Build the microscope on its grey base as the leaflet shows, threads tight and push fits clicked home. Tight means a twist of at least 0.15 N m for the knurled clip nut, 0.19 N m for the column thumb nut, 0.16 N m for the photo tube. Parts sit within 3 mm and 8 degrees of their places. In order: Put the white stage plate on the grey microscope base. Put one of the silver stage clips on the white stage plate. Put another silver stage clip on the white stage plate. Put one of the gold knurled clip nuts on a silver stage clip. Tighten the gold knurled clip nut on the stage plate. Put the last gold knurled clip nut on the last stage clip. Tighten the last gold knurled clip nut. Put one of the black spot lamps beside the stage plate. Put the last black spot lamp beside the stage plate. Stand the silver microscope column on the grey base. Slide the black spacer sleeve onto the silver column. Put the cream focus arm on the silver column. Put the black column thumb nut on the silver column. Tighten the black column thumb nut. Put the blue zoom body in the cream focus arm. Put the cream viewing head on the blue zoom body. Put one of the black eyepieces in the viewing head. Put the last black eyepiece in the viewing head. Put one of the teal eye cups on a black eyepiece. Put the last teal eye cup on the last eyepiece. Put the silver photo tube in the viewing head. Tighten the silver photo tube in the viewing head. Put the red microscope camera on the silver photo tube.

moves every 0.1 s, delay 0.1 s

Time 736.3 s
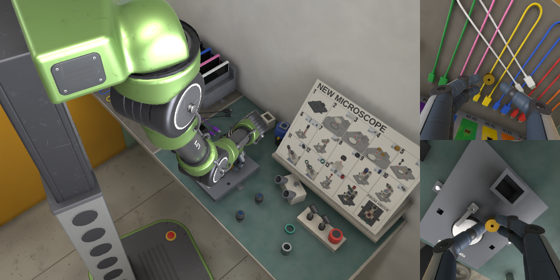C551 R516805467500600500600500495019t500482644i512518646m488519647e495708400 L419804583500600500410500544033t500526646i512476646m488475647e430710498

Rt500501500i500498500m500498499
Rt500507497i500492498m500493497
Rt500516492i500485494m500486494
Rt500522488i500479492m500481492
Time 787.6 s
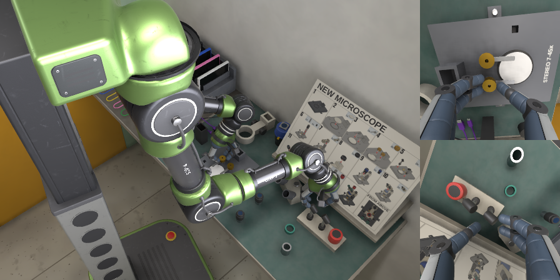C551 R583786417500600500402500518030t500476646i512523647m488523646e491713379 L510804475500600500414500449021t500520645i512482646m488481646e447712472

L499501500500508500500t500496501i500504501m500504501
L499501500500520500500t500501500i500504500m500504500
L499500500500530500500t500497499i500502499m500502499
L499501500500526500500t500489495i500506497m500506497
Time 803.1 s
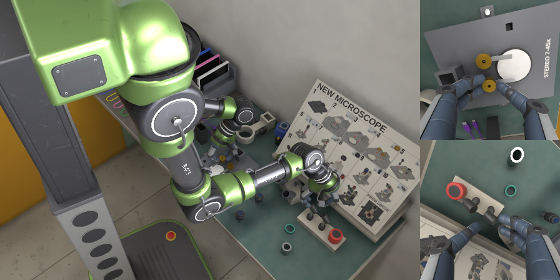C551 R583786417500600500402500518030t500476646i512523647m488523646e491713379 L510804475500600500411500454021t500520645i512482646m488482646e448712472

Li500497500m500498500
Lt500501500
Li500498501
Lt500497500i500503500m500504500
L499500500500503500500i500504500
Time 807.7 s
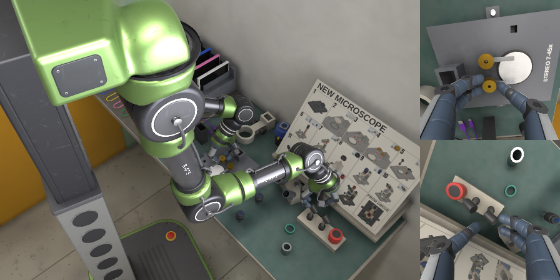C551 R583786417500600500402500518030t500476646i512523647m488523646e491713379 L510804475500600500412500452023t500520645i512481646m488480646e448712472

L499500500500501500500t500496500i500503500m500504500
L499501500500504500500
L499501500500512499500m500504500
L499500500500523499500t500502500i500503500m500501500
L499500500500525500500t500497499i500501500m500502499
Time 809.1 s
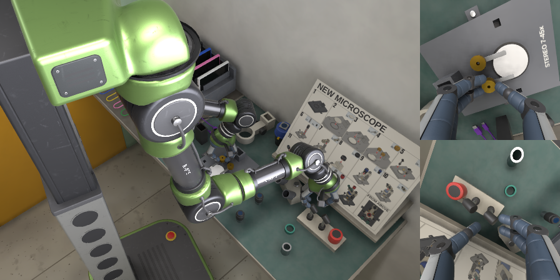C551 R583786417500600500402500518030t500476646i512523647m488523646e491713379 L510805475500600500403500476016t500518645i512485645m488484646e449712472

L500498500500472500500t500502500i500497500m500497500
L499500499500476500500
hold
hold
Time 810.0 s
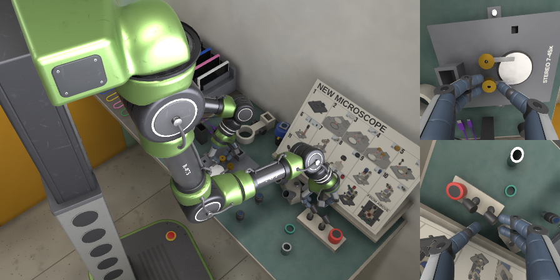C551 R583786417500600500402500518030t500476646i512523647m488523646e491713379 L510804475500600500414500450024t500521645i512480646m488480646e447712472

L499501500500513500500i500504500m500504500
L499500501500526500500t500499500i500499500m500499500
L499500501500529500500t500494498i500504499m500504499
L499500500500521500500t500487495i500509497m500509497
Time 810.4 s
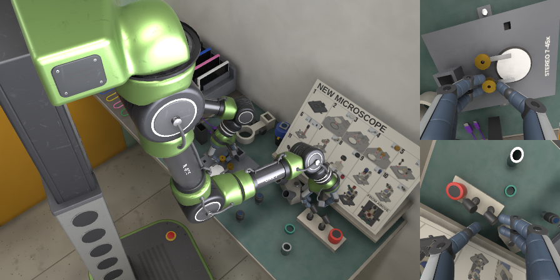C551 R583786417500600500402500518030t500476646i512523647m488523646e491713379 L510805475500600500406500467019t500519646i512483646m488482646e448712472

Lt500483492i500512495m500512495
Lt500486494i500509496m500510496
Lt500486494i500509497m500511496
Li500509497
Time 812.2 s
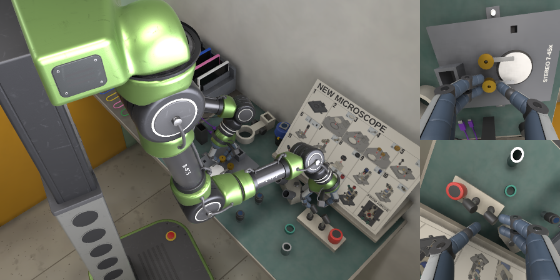C551 R583786417500600500402500518030t500476646i512523647m488523646e491713379 L510804475500600500413500452022t500520645i512482646m488481646e448712472

L499501501500523500500t500497499i500501499m500502499
L499500500500525500500t500490496i500506497m500506497
L499500500500518500500t500484493i500511495m500510496
Lt500486494i500509496
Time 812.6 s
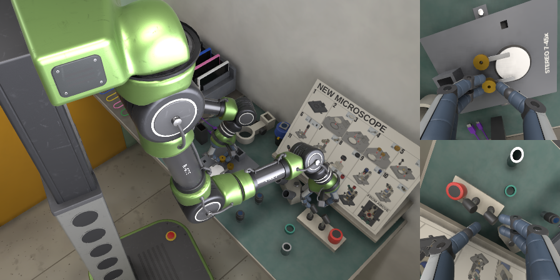C551 R583786417500600500402500518030t500476646i512523647m488523646e491713379 L510805475500600500404500470017t500518645i512485646m488484646e449712472

Lt500489496i500506498m500508498
Lt500488495i500507498m500509497
Lt500486494i500509497m500511496
Lt500489496i500507498m500508497
L500497500500497500500t500496499i500502499m500503499
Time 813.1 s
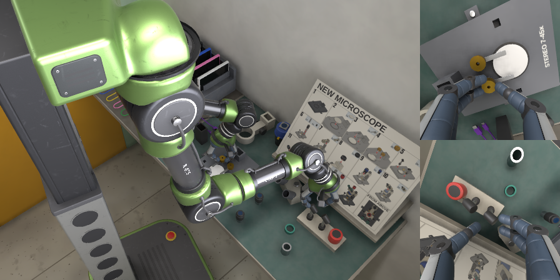C551 R583786417500600500402500518030t500476646i512523647m488523646e491713379 L510805475500600500403500478015t500517644i512486645m488484646e449712472

L500496500500492500500t500501500i500499500m500499500
L500497500500481499500t500502500i500498500m500498500
L500498500500472499500t500502500i500497500m500497500
L499500500500476500500
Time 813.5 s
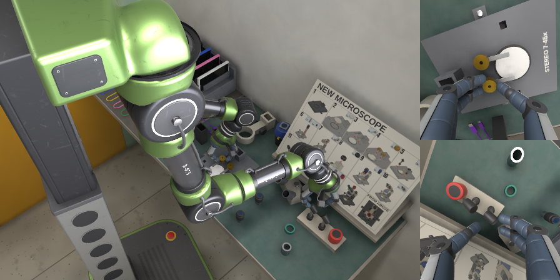C551 R583786417500600500402500518030t500476646i512523647m488523646e491713379 L510804475500600500408501460020t500520645i512484646m488482646e448712472

Lt500500499
hold
Lt500501500i500498500m500499500
L499499499
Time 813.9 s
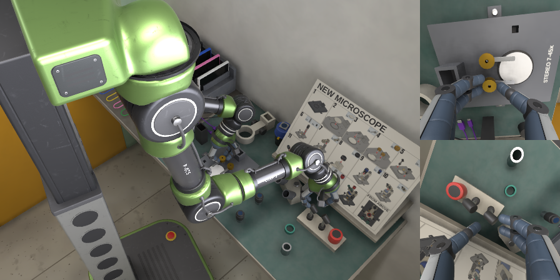C551 R583786417500600500402500518030t500476646i512523647m488523646e491713379 L510804475500600500414500450023t500521645i512481646m488480646e448712472

Li500498501
L499500499500501500500t500497501i500503501m500504501
L499501500500504500500
L499501500500513500500t500496500i500505500m500505500
L499501501500526500500i500502499m500502499
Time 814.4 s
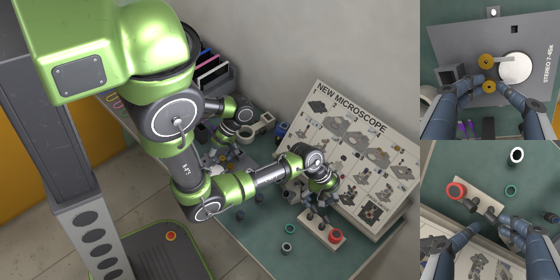C551 R583786417500600500402500518030t500476646i512523647m488523646e491713379 L510805475500600500412500452019t500519646i512483647m488482647e448712472

L499500500500529500500t500491496i500506497m500507497
L499500500500521500500t500485494i500510496m500511496
Lt500484493i500511496m500512495
Lt500487495i500508497m500511496
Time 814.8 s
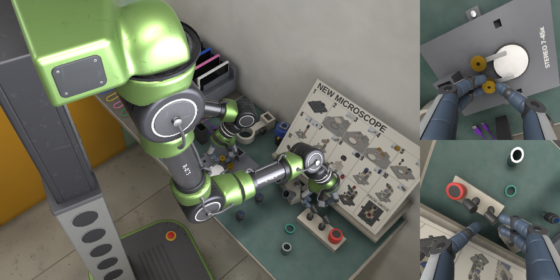C551 R583786416500600500402500518030t500476646i512523647m488523646e491713379 L510805475500600500402500478015t500517645i512486645m488484646e449712472

Lt500490496i500506498m500509497
hold
Lt500491497i500505499m500507498
L499498501500497500500t500497499i500502499m500502499
L499496501500493500500t500501500i500499500m500499500
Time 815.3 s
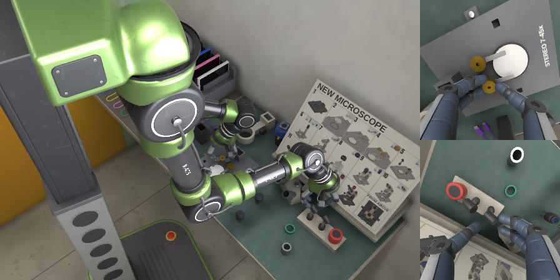C551 R583786417500600500402500518030t500476646i512523647m488523646e491713379 L510805475500600500402500479016t500517645i512486646m488484646e450712471

L499497500500481500500t500502500i500498500m500498500
L499498499500472500500t500502500i500497500m500497500
L499500499500476500500m500498500
Li500498500
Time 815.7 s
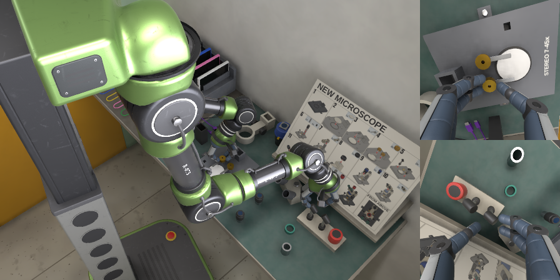C551 R583786417500600500402500518030t500476646i512523647m488523646e491713379 L510804475500600500411500455021t500520645i512483646m488481647e448712472

Lt500501500i500497500m500499500
Lm500499500
Lt500501500m500499500
Li500498500
L499500500500501500500t500496501i500503501m500505500
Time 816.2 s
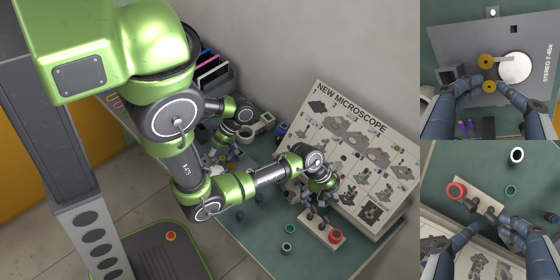C551 R583786417500600500402500518030t500476646i512523647m488523646e491713379 L510804475500600500412500452024t500521645i512480646m488480647e448712472

L499501500500504500500
L499501500500512499500t500495500i500504500m500505500
L499501500500523499500t500499500i500501500m500501500
L499500500500525500500t500494497i500504498m500504498
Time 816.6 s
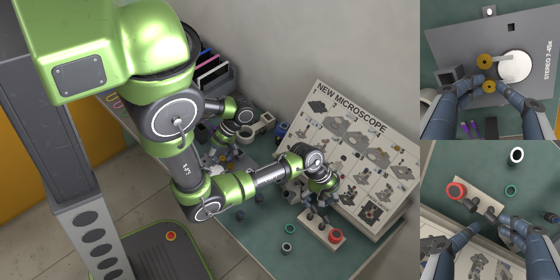C551 R583786417500600500402500518030t500476646i512523647m488523646e491713379 L510805475500600500409500459018t500518646i512483647m488483647e448712472

L499500500500517500500t500488495i500508497m500509497
L499499500500508500500t500485493i500510496m500512495
L500499500t500489496i500506498m500509497
Lm500509497
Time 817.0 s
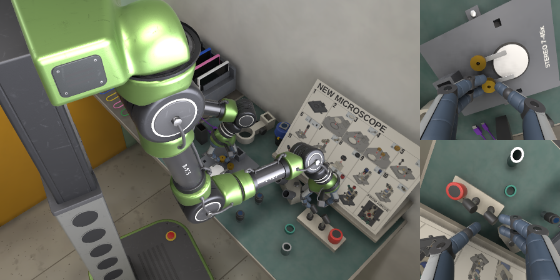C551 R583786417500600500402500518030t500476646i512523647m488523646e491713379 L510805475500600500403500477015t500516645i512486645m488483646e449712472

hold
Lt500492497i500504499m500507498
L500497500500497500500t500497499i500501499m500502499
L500496500500492500500t500501500i500499500m500499500
L500495499500477500500t500502500i500498500m500498500
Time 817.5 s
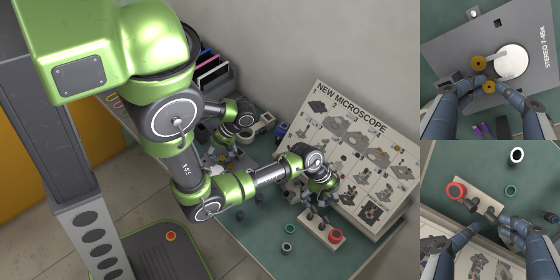C551 R583786417500600500402500518030t500476646i512523647m488523646e491713379 L510805475500600500403500476016t500518645i512485645m488483646e449712472

L500495499500461500500t500502500i500497500m500497500
L499496499500447500500i500497500
L499497499500439500500
L499498499500434500500t500501500i500498501
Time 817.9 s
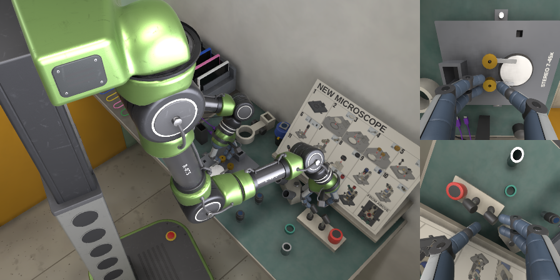C551 R583786417500600500402500518030t500476646i512523647m488523646e491713379 L510803475500600501431501428022t500520645i512482645m488480647e444713473

L499499499499432500500t500502500i500498501
L499499499499432500500i500498501m500499500
L499499499499432499500i500498500
L500499500500432499500
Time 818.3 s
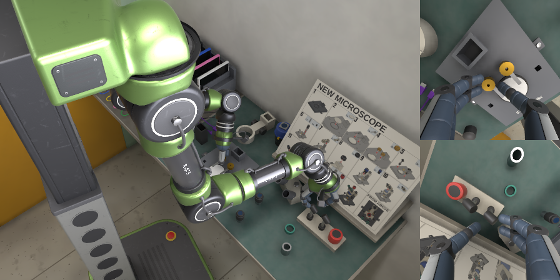C551 R583786417500600500402500518030t500476646i512523647m488523646e491713379 L511803475500600501494501400025t500522645i512481646m488479647e436714472

L500500500500432500500i500499500
L500501500500432500500
L500501500500433499500
L499502500501439499500
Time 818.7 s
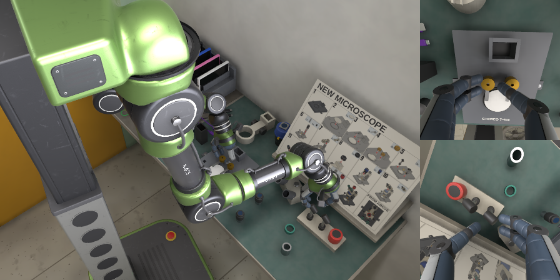C551 R583786417500600500402500518030t500476646i512523647m488523646e492713379 L511803475498600500568501427025t500521645i512479646m488479647e424714469

L500502501501446499500
L500503500500454499500
L501501499500469498500
hold
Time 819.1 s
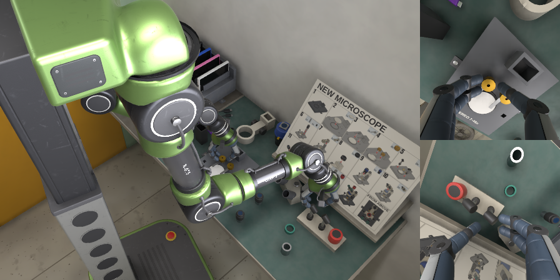C551 R583786417500600500402500518030t500476646i512523647m488523646e492713379 L511804475499600500599501484026t500522645i512479646m488479647e416713468

hold
hold
hold
hold
L500501500500502500500t500496500i500505500m500505500
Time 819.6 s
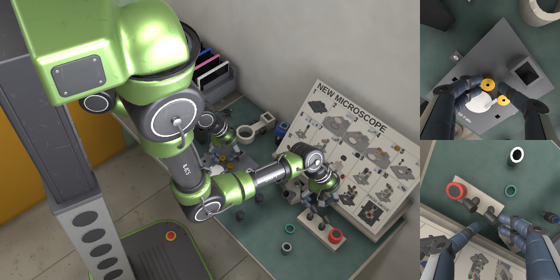C551 R583786417500600500402500518030t500476646i512523647m488523646e492713379 L511804475500600500599500488026t500522645i512479646m488479647e415713468

L499501500500507500500
L499501500500520500500t500496500i500499500m500505500
L499500499500534500500t500499500i500501500m500501500
L500500499500548500500t500495498i500505498m500504498
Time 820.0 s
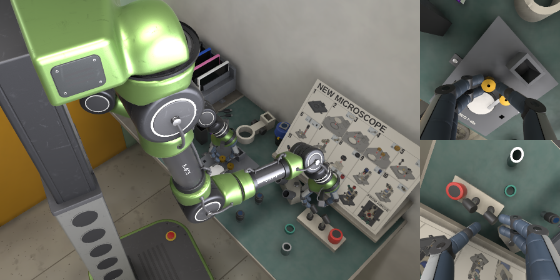C551 R583786417500600500402500518030t500476646i512523647m488523646e492713379 L511805475499600500597501475019t500518645i512480647m488483647e416713468

L500499499500558499500t500491496i500510497m500507497
L500499499499563499500t500489496i500510497m500508497
L500498499499564499500t500488495i500509497m500509497
L500498499499549499500t500487494i500510496m500510496
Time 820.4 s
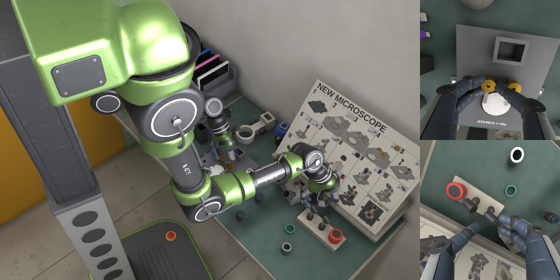C551 R583786417500600500402500518030t500476646i512523647m488523646e492713379 L510805475499600501561501421014t500515644i512484646m488485646e422714468

L501498499499528500500t500486494i500512496m500512496
Lt500486494i500513495m500513495
L501498500
hold
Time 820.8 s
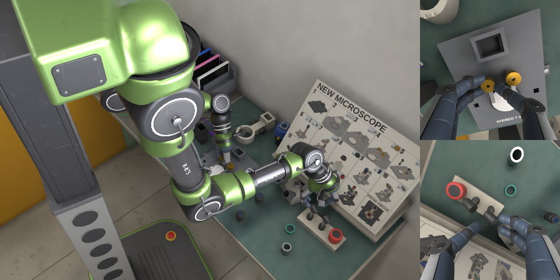C551 R583786417500600500402500518030t500476646i512523647m488523646e492713379 L510805475500600500531500405014t500515644i512484646m488485646e429714470

hold
L501497500500497500500t500492496i500508497m500508497
L501495500500492499500t500499500i500501500m500501500
L501496500500481499500t500501500i500499500m500499500
L501497500501472500500t500502500i500498500m500498500
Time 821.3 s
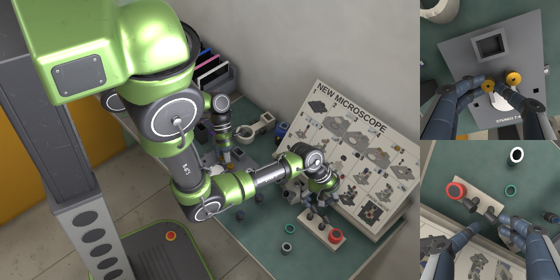C551 R583786417500600500402500518030t500476646i512523647m488523646e492713379 L510805475499600500534500406015t500515644i512483646m488484646e429714470

L500499500501476500500t500502500i500498500
L500500500500486500500t500502500
L499500499m500501499
hold
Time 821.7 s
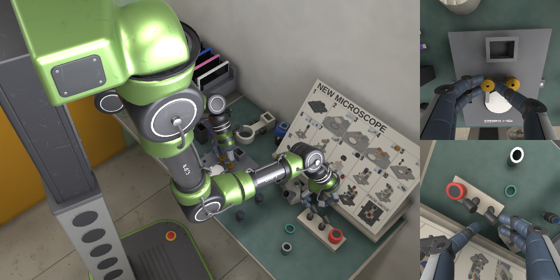C551 R583786417500600500402500518030t500476646i512523647m488523646e492713379 L511804475500600500557500418020t500517644i512481646m488480647e424714469

Li500500499
Lm500502499
L499500500501501500500t500498501i500499500m500499500
L499501500501504500500i500498501
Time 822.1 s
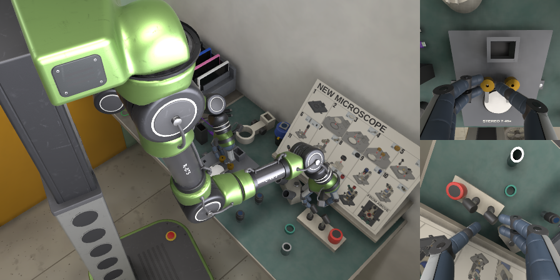C551 R583786417500600500402500518030t500476646i512523647m488523646e492713379 L511804475500600500558500418021t500518644i512480646m488480646e424714469

L499501500500515500500
L499501500500531500500i500501500m500502500
L499500500500547500500t500493497i500507498m500507498
L498499500500558500500t500487494i500512496m500512496
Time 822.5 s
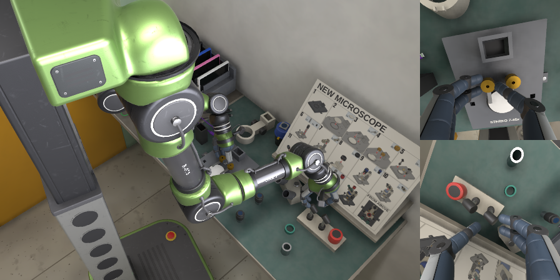C551 R583786417500600500402500518030t500476646i512523647m488523646e492713379 L511805475500600501530501405018t500516645i512481646m488481646e429714470

L498499500500564500500t500485493i500512496m500512496
L499498500499567500500t500486494
L499498501499569501500
L499498501500569501500i500508498
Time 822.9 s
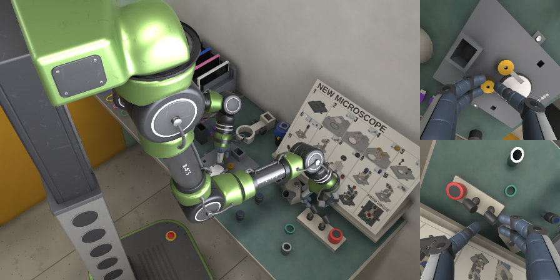C551 R583786417500600500402500518030t500476646i512523647m488523646e492713379 L510805475501600501465501406014t500514644i512484645m488483645e438714472

L500498501500569501500
L500498501500569501500
L500498501500557501500
L501498501500535501500
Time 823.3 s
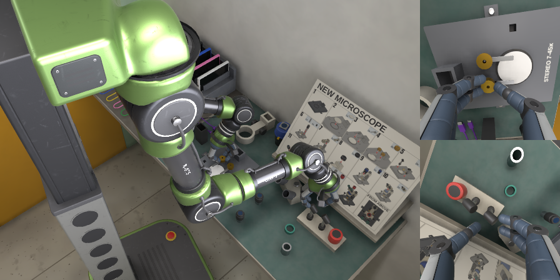C551 R583786417500600500402500518030t500476646i512523647m488523646e491713379 L509805475500600500405500468014t500515644i512485645m488483645e448712472

hold
L501498500
hold
hold
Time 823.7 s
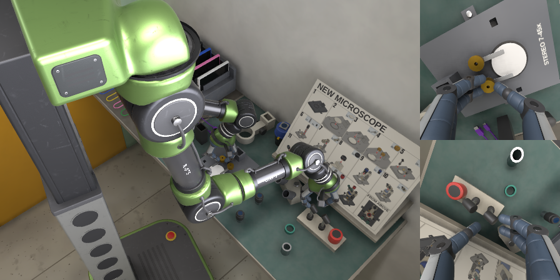C551 R583786417500600500402500518030t500476646i512523647m488523646e491713379 L509805475499600500402499481014t500515644i512485645m488483645e450712472

L501497500500497499500t500493498i500504499m500505499
L501496500500493499500t500501500i500501500m500501500
L501496500501481499500t500501500i500499500m500499500
L501498499501472500500t500502500i500497500m500498500
L500499499500476500500t500500499
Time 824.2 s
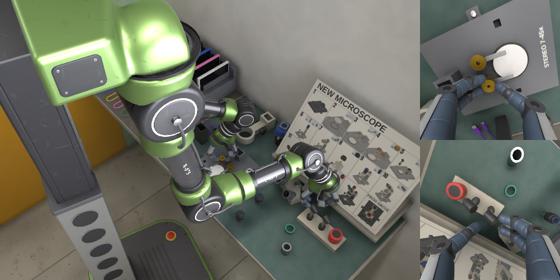C551 R583786417500600500402500518030t500476646i512523647m488523646e491713379 L510804475500600500404500473017t500518645i512484646m488482646e449712472

L500500500500486500500i500498500m500499500
Lm500501500
hold
hold
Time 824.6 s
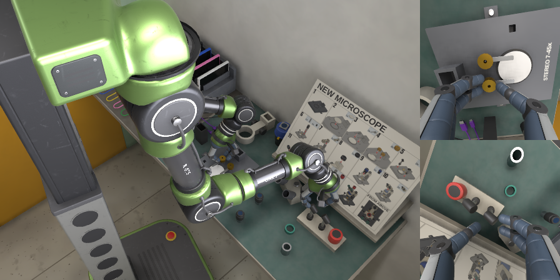C551 R583786417500600500402500518030t500476646i512523647m488523646e491713379 L510804475500600500412500453020t500519644i512482646m488481646e448712472

L499500500500503500500t500502501i500502501m500502501
L499501500500507500500t500503501i500503501m500503501
L499501500500518500500i500503501m500504501
L499501500500526500500t500497499i500502499m500502499
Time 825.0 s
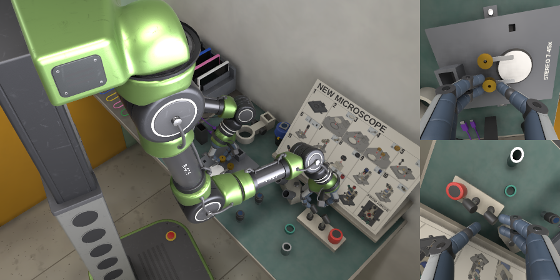C551 R583786417500600500402500518030t500476646i512523647m488523646e491713379 L510804475500600500410500456020t500520645i512483647m488483647e448712472

L499500500500522500500t500490497i500506497m500506497
Lt500484494i500510495m500511495
L499499499t500490497i500506498m500508497
Li500506498
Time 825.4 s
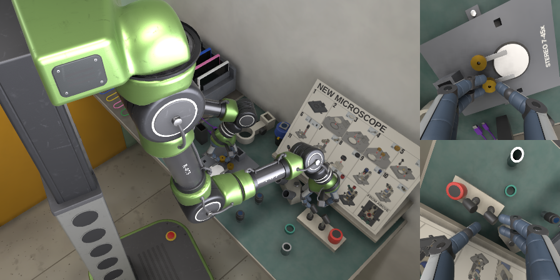C551 R583786417500600500402500518030t500476646i512523647m488523646e491713379 L510805475500600500402500478015t500517644i512486645m488485646e450712472

Lt500490497i500507498m500509497
Lt500488496i500508498m500510497
L499498499500499500500t500494498i500504499m500505498
L499497499500496500500t500501500i500500499m500500499
L499497499500488499500t500502500i500498500m500499500
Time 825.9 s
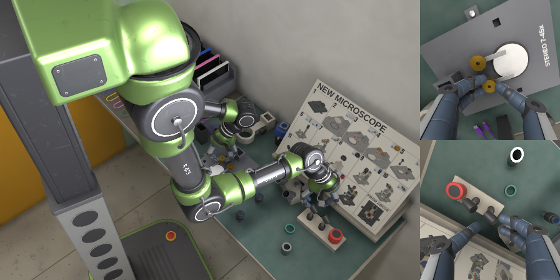C551 R583786417500600500402500518030t500476646i512523647m488523646e491713379 L510805475500600500402500478015t500517644i512486646m488485646e450712472

L500498499500476499500t500503500i500497500m500498500
L499499499500473500500i500498500
L499500500500481500500
Lt500499500
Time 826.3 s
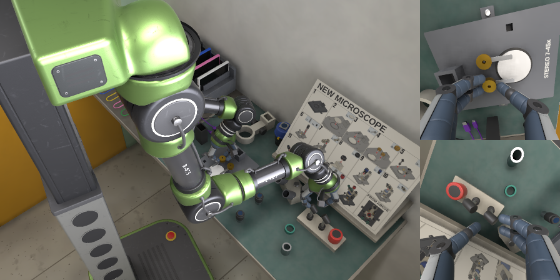C551 R583786417500600500402500518030t500476646i512523647m488523646e491713379 L510804475500600500411500455021t500520645i512483646m488482646e448712472

hold
hold
hold
L499500500500503500500t500497501i500503501m500504500
L499501500500507500500
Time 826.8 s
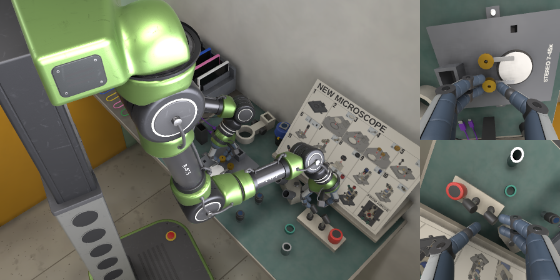C551 R583786417500600500402500518030t500476646i512523647m488523646e491713379 L510804475500600500412500452020t500520645i512483646m488482646e448712472

L499501500500519500500t500501500i500499500m500499500
L499501500500529500500t500495497i500503498m500504498
L499500500500526500500t500488495i500507497m500508497
Lt500487495i500509497m500510497
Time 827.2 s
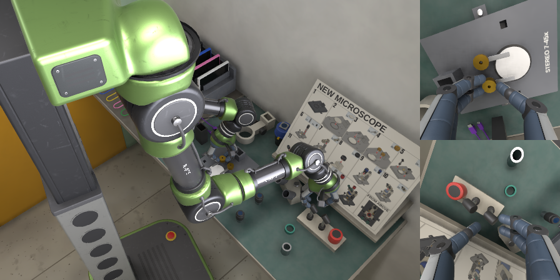C551 R583786417500600500402500518030t500476646i512523647m488523646e491713379 L510805475500600500403500476015t500517644i512485645m488484646e449712472

L499499500500506500500t500491497i500505498m500507498
Lt500490496i500506498m500509497
Lt500491497m500508497
hold
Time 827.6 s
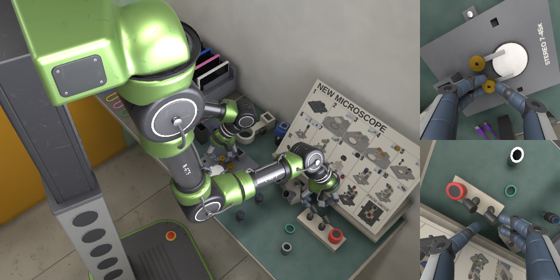C551 R583786417500600500402500518030t500476646i512523647m488523646e491713379 L510805475500600500402500481014t500517644i512486645m488485646e449712471

L500498500500498500500t500495499i500503499m500504499
L500497500500496500500t500499500i500500501m500500501
L500497499500487500500t500501500i500498500m500498500
L500498499500475500500t500502500i500497500m500498500
L499499499500473500500t500501499m500498499
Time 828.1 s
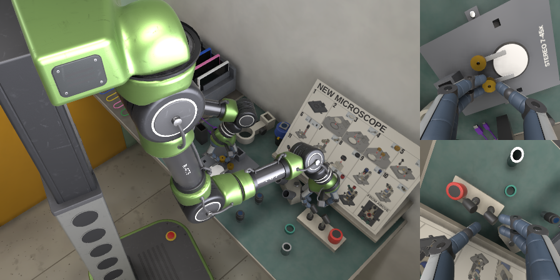C551 R583786417500600500402500518030t500476646i512523647m488523646e491713379 L510804475500600500403500476017t500518645i512485646m488484647e449712472

L499500499500481500500
L499500500
hold
hold
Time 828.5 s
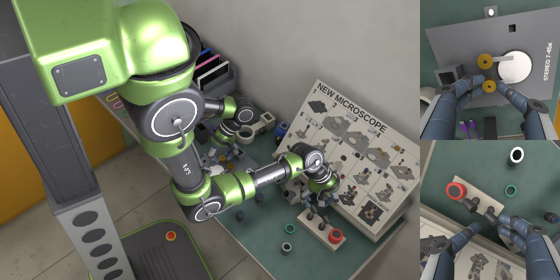C551 R583786417500600500402500518030t500476646i512523647m488523646e491713379 L510804475500600500412500453020t500520644i512483646m488482646e448712472

hold
L499500500500503500500t500498502i500503501m500503501
L499501500500507500500
L499501500500518500500t500503501m500504501
L499501500500526500500t500497498i500501499m500502499
